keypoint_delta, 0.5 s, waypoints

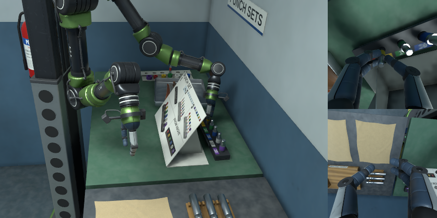R -78 660 841, 0 100 0, -29 0 96, 34, tips 0 -26 146, 12 25 147, -12 25 147. L 268 897 1420, -1 100 4, -28 4 -96, 7, tips 0 13 145, 12 -11 146, -12 -11 147. Base. Camera 1798, 2 52 85, 100 -4 0

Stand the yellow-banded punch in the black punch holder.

R500500500501500496499500504t500500500i500500500m500500500 L500508500503500507499500494t500487494i500511495m500514494 B500500500
